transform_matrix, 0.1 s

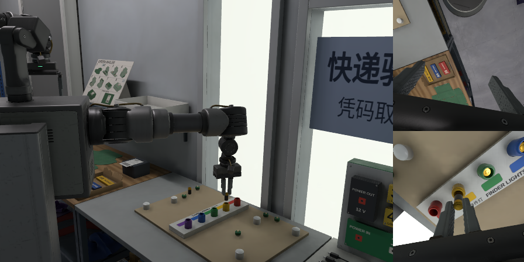R 325 -690 119, 0 0 -100, -10 99 0, 15. L 456 28 540, 0 0 -100, 0 100 0, 110. Base. Camera -973 -303 737, 95 -19 -25, -19 -98 0
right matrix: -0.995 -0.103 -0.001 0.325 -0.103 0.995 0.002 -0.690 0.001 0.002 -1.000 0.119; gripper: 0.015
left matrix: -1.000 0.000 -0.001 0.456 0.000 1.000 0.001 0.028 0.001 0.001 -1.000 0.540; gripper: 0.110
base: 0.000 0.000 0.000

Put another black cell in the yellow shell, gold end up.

right matrix: -0.995 -0.103 -0.002 0.325 -0.103 0.995 0.001 -0.690 0.001 0.001 -1.000 0.116; gripper: 0.010
left matrix: -1.000 0.000 -0.001 0.456 0.000 1.000 0.000 0.028 0.001 0.000 -1.000 0.540
